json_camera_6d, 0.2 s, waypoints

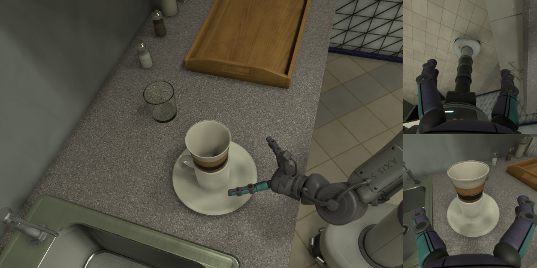R 89 57 593, -71 -27 65, 62 -68 39, 83, tips 0 -65 86, 8 63 88, -8 64 87. L 420 94 428, 9 56 82, -69 -57 46, 83, tips 0 50 96, 8 -49 97, -8 -49 97. Camera 1607, -9 -56 -82
{"right": {"position": [0.089, 0.057, 0.593], "rotation": [-0.340, -0.682, -0.648, 0.620, -0.681, 0.391], "gripper": 0.083, "thumb": [0.000, -0.065, 0.086], "index": [0.008, 0.063, 0.088], "middle": [-0.008, 0.064, 0.087]}, "left": {"position": [0.420, 0.094, 0.428], "rotation": [-0.723, 0.605, -0.333, -0.685, -0.567, 0.457], "gripper": 0.083, "thumb": [0.000, 0.050, 0.096], "index": [0.008, -0.049, 0.097], "middle": [-0.008, -0.049, 0.097]}}

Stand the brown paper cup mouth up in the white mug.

{"done": true}
